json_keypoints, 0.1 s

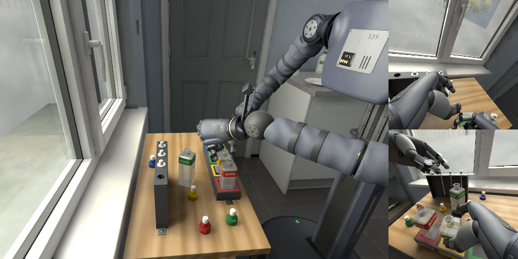R 472 -111 92, 15 67 -73, 99 -14 7, 44, tips 15 16 124, 24 75 125, 6 75 125, -10 43 56, -22 41 51. L 546 -81 230, -19 -80 -57, -97 23 0, 16, tips 15 -25 125, 15 -69 125, 6 -43 74, -10 -40 66, -22 -39 60. Camera 776 546 556, -25 -86 -44, -97 26 3
{"right": {"points": [454.0, -191.2, 179.9, 439.8, -106.7, 89.9, 503.4, -115.5, 94.6], "thumb": [15.0, 15.6, 124.5], "index": [23.7, 75.0, 125.4], "middle": [6.4, 74.9, 125.3], "ring": [-10.4, 42.8, 56.1], "little": [-21.8, 41.5, 51.3]}, "left": {"points": [569.3, 14.3, 298.4, 529.0, -77.2, 229.7, 563.5, -85.5, 229.7], "thumb": [14.9, -25.5, 124.6], "index": [14.9, -68.7, 125.2], "middle": [6.5, -43.4, 74.3], "ring": [-9.8, -40.3, 65.9], "little": [-21.6, -38.9, 59.6]}}

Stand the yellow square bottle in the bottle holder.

{"right": {"points": [452.4, -189.7, 175.2, 444.6, -104.1, 87.9, 493.6, -111.0, 90.8], "thumb": [16.3, 31.5, 122.3], "index": [23.6, 67.9, 124.3], "middle": [5.6, 67.7, 123.4], "ring": [-10.7, 43.1, 55.9], "little": [-21.2, 41.0, 51.7]}, "left": {"thumb": [15.0, -25.5, 124.6], "index": [14.8, -68.3, 125.1], "middle": [5.7, -44.0, 74.4], "ring": [-9.8, -40.3, 65.7], "little": [-21.0, -38.9, 59.1]}}
